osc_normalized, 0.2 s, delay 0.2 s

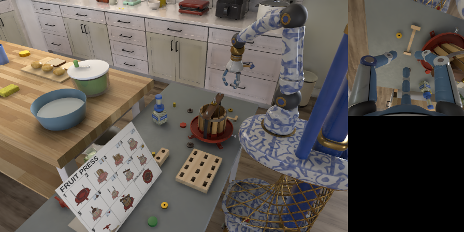R 354 -179 996, -1 1 -100, 25 97 1, 44, tips 0 -31 147, 26 15 147, -26 15 147. Base. Camera 73 1051 1703, 38 -70 -61, -89 -47 -1

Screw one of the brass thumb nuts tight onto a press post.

[0.003, -0.023, -0.330, 0.000, -0.009, 0.020, 0.36, 0.000, 0.000, 0.000, 0.000, 0.000, 0.000, 0.000, 0.000, 0.000, 0.000, 0.000, 0.000]
